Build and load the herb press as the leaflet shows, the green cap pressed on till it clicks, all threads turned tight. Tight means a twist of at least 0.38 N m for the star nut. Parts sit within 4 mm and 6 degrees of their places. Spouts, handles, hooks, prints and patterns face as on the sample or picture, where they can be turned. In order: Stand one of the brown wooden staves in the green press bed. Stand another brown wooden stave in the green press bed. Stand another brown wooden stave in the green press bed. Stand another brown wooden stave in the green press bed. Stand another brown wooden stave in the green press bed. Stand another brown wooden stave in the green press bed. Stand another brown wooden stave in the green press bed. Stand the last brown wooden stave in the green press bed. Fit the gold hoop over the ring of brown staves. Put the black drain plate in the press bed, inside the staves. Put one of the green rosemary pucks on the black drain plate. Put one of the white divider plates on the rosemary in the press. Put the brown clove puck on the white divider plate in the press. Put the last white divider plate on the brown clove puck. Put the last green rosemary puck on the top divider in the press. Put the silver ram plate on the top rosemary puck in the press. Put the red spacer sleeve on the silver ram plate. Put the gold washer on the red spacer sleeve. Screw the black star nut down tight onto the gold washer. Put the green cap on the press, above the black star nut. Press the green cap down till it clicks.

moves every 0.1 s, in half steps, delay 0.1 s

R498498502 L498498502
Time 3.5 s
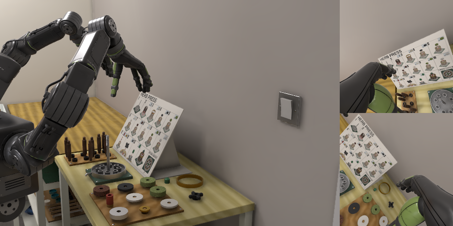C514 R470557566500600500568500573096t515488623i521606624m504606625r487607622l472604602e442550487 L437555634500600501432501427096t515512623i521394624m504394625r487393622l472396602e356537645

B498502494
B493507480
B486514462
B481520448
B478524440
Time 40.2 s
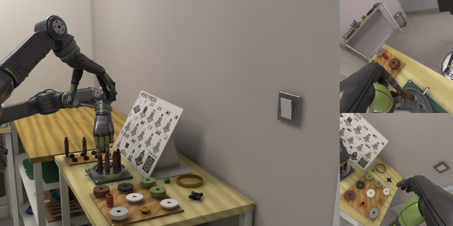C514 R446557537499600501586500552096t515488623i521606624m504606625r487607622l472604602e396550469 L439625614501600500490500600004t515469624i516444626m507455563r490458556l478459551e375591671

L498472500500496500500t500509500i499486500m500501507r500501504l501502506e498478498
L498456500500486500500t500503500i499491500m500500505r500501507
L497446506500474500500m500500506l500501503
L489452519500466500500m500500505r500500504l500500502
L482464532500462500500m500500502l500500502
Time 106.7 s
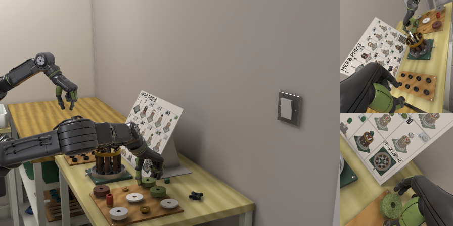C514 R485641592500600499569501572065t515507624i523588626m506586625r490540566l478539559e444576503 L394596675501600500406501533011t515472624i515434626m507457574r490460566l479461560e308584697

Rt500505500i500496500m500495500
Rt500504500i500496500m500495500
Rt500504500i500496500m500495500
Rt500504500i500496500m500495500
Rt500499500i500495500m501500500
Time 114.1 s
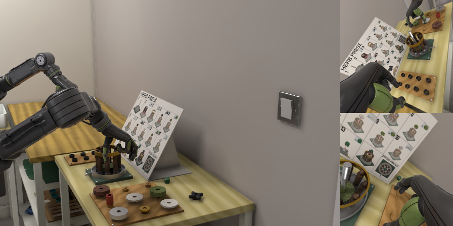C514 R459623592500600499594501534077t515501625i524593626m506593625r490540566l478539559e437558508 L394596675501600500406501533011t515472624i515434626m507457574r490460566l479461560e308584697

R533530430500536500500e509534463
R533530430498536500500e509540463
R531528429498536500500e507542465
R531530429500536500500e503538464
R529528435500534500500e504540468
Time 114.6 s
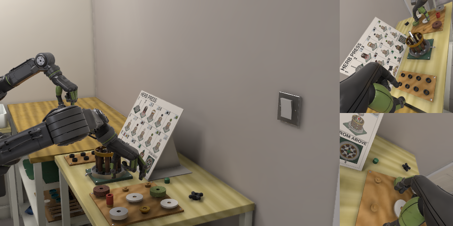C514 R469632574499600499600501500077t515501625i524593626m506593625r490540566l479539560e439568498 L394596675501600500406501533011t515472624i515434626m507457574r490460566l479461560e308584697

R523526445498530500500e505536476
R515520464498522500500
R509514481500514500500
hold
R498500498
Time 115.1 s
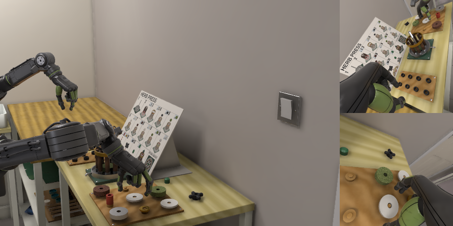C514 R475638562499600500597501476077t515501625i524593626m506593625r490540566l479539560e440575492 L394596675501600500406501533011t515472624i515434626m507457574r490460566l479461560e308584697

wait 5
R498498500
hold
R498498500
hold
hold
R500508498500500498500t500504500i500497500m500495500
R500518498499500496500
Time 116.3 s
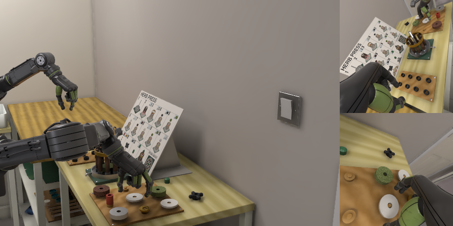C514 R475638562499600500597501476077t515501625i524593626m506593625r490540566l479539560e440575493 L394596675501600500406501533011t515472624i515434626m507457574r490460566l479461560e308584697

R500522498t500504500m500495500
R500520498t500504500i500497500m500495500
R498514498t500504500m500495500
R498506498t500504500i500497500m500495500
Rt499504500i500497500m500495500
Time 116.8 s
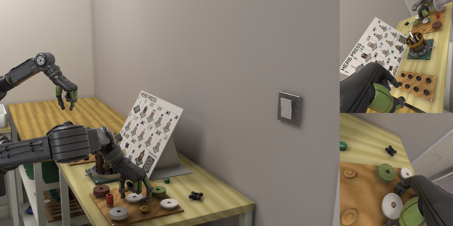C514 R475644562501600499597499476065t516507625i524588626m506585625r490540566l479539560e441577493 L394596675501600500406501533011t515472624i515434626m507457574r490460566l479461560e308584697

Rt499504500i500497500m500495500
Rt500504500i500497500m500495500
Rt500504500i500497500m500495500
Rt500504500i500497500m500495500
Rt500504500i500496500m500495500
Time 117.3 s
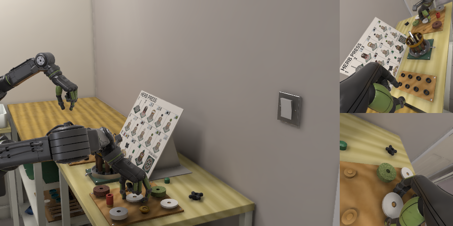C514 R475644562501600499597499476053t515512625i524584626m506577625r490540566l479539560e441577493 L394596675501600500406501533011t515472624i515434626m507457574r490460566l479461560e308584697

Rt500499500i500496500m500500499
Ri500496500m500501500
Ri500495500
Ri500495500
R498496500i500494500
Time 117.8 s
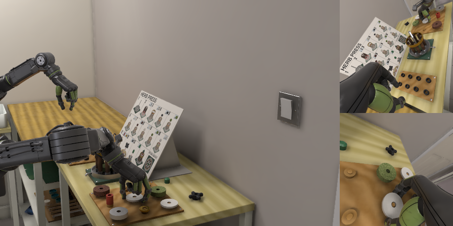C514 R475644562501600499597499476051t515511625i524577626m506577626r490540566l479539560e441577493 L394596675501600500406501533011t515472624i515434626m507457574r490460566l479461560e308584697

R498486500t500504499i500498499m500498499
R498474502t501510499i500497499m500495499r500500498l500501498
R490460517500488500500t501515499i499495499m500493499r500500497l501500497
R481452536500476500500i499493499m500495499l501500497
R471448555500468500500t501514499i499491499m500493499r500500497l501500497
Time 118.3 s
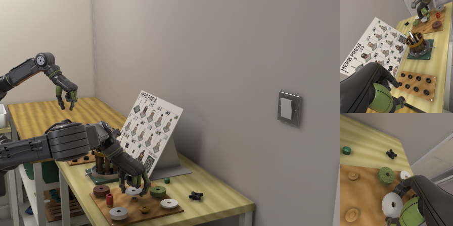C514 R474638564501600499598499482047t515514624i524577625m506575625r490540564l479539558e440576493 L394596675501600500406501533011t515472624i515434626m507457574r490460566l479461560e308584697

R467446566502466500500m500493498r500500497
R465446570502464500500r500500497l500500498e498466532
R465446570500462500500r500500497l500500498
R463448570500462498500
R463448570500464498500r500501497l500501498
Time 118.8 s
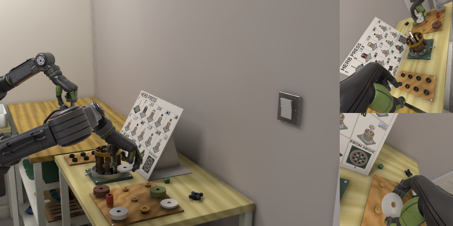C514 R465624582501600499599499515046t515514625i524576626m506574625r491540559l479539554e440568501 L394596675501600500406501533011t515472624i515434626m507457574r490460566l479461560e308584697

R463448570500464500500
R465446570502464500500
R465446570502464500500r499501499l500501499
R463448568500464500500e495476542
R463448568500462500500e494476544
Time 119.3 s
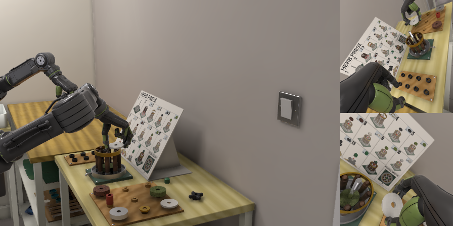C514 R455611602501600499588499547046t515514625i524576626m506574625r490541557l479541552e440561511 L394596675501600500406501533011t515472624i515434626m507457574r490460566l479461560e308584697

R465450566502464500500r500501499l500501499e496484544
R468460562502464500500e499492540
R473476555500464500500
R479498540500466500500
R487518524502470500500
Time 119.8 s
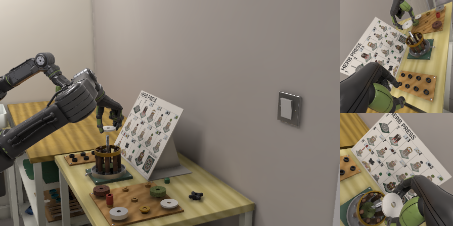C514 R446602619502600498567500574046t515514625i524576626m506574625r490542556l478542551e439558523 L394596675501600500406501533011t515472624i515434626m507457574r490460566l479461560e308584697

R493524509502478500500
R498522500500488500500
R498512498
R498504498502498500500
hold
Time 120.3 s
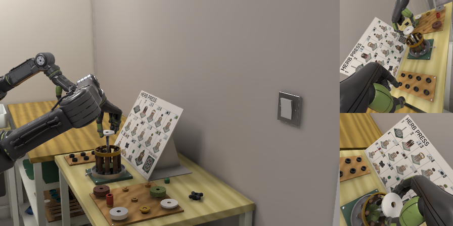C514 R445607621502600498556500583046t515514625i524576626m506574625r490542556l478542551e442562525 L394596675501600500406501533011t515472624i515434626m507457574r490460566l479461560e308584697

hold
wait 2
R501498496
R501498494
hold
hold
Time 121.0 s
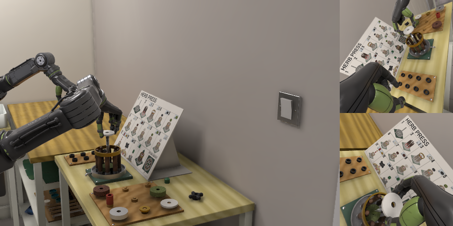C514 R445607621501600499556500583046t515514625i524576626m506574625r490542556l478542551e442562524 L394596675501600500406501533011t515472624i515434626m507457574r490460566l479461560e308584697

hold
R500500498498500498500
R500504498496500497500
R500508498496500497500
R500512498
R500518498
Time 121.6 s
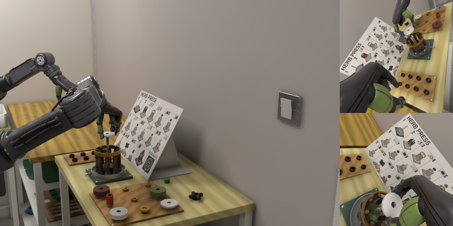C514 R445608621503600497556501583046t515514625i524576626m506574625r490542556l478542551e442562525 L394596675501600500406501533011t515472624i515434626m507457574r490460566l479461560e308584697

R498526498
R498534498
R498540498
R501538496
R501528496e502504502
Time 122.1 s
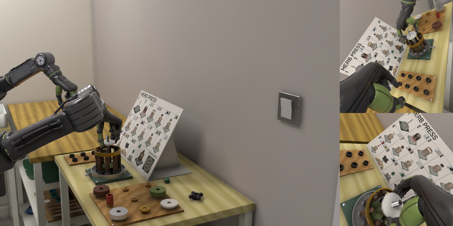C514 R445617621503600497556501583046t515514625i524576626m506574625r490542556l478542551e443565525 L394596675501600500406501533011t515472624i515434626m507457574r490460566l479461560e308584697

R498514498e499498504
R498502498500500500500
hold
hold
Rt500507499i499496499m500497499
Rt501500500i500499500m500499500
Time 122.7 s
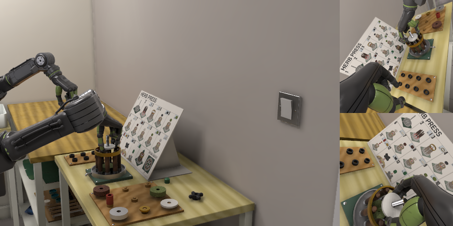C514 R445620621503600497556501583046t515513625i524576626m506574625r490542556l478542551e444566526 L394596675501600500406501533011t515472624i515434626m507457574r490460566l479461560e308584697

Rt500498500i500502500m500502500
R498496498t500496500i500505500m500504500
R498488498t500491500i500512500m500513500r500499502l500499501
R501478494t500488500i500515500m500517500r500497503l501497503
R509476475t500492500m500513500r500499506l500499504
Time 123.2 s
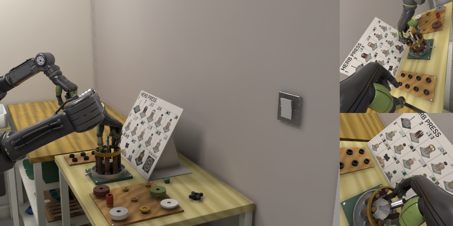C514 R445619621503600497556501583063t515506625i524585626m506583625r490541557l478541551e444566525 L394596675501600500406501533011t515472624i515434626m507457574r490460566l479461560e308584697

R519484450500498500500t500497500i500505500r500499504l500499503
R522496424500496502500r500500503l500501504
R518506408502496502500r500500502l501499504
R507510398502496500500r500500502l501499504
R497510399500496500500r500500502
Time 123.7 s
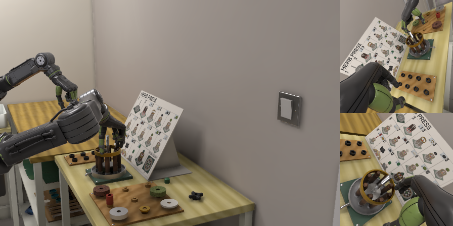C514 R450617604502600498554501584077t515500625i524593626m506592625r490540563l479540558e443569510 L394596675501600500406501533011t515472624i515434626m507457574r490460566l479461560e308584697

R487510399500496502500r500500502e471528401
R482512403500496502500r500500502
R482528409500496502500
R484544419500496502500
R489560444500496502500
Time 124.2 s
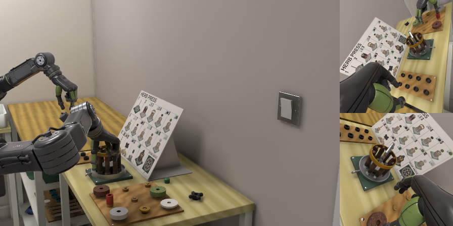C514 R447623578502600498551501586077t515500625i524593626m506592625r490540566l479539560e436579483 L394596675501600500406501533011t515472624i515434626m507457574r490460566l479461560e308584697

R496566469500496500500
R497552490
R498532498
R498514500
hold
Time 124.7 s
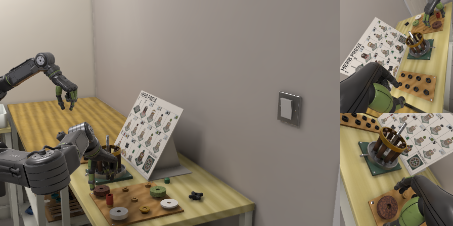C514 R446636572502600498549501587077t515500625i524593626m506592625r490540566l479539560e432588475 L394596675501600500406501533011t515472624i515434626m507457574r490460566l479461560e308584697

hold
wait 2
R500498502
hold
R500498502
hold
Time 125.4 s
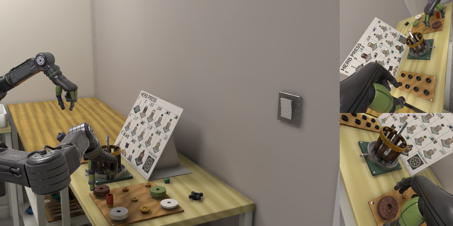C514 R446636573502600498549501587077t515500625i524593626m506592625r490540566l479539560e432588475 L394596675501600500406501533011t515472624i515434626m507457574r490460566l479461560e308584697

hold
hold
R498512498500498502500t500503500i500497500m500495500
R501524496
R501528496t500503500i500497500m500495500
R498522498t500503500i500497500m500495500
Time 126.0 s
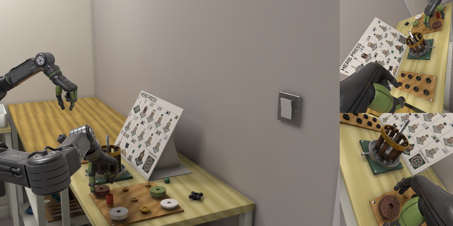C514 R446639573501600498548501588072t515502625i524591626m506589625r490540566l479539560e432589475 L394596675501600500406501533011t515472624i515434626m507457574r490460566l479461560e308584697

R498514500t500503500i500496500m500495500
R500506500t500503500m500495500
R500502498t500503500i500496500m500495500
Rt500503500i500496500m500495500
Rt500503500i500496500m500495500
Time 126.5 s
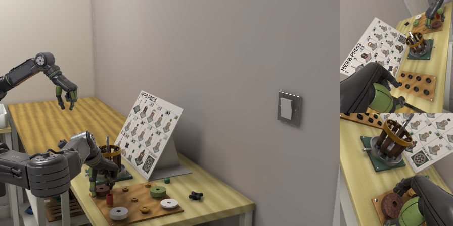C514 R446643573501600498548501588062t515506625i524586626m506582625r490540566l479539560e432590475 L394596675501600500406501533011t515472624i515434626m507457574r490460566l479461560e308584697

R498498500t500504500i500496500m500495500
Ri500495500m500495500
Rt500504500i500495500m500495500
Rt500504500i500495500m501500500
Rt500504500i500494500m500501500
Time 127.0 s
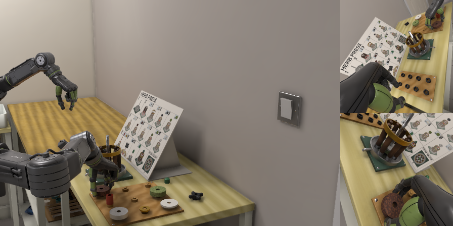C514 R446643573501600498548501588051t515511625i524579626m506575626r490540566l479539560e432590475 L394596675501600500406501533011t515472624i515434626m507457574r490460566l479461560e308584697

Rt500502499i500498499m500497499
Rt500506499i499497499m500494498r500501499l500500499
R498496498t501510499i499495499m500492498r500500497l500500497
R498486498t501511499i499494499l501500497
R498472502r500500497
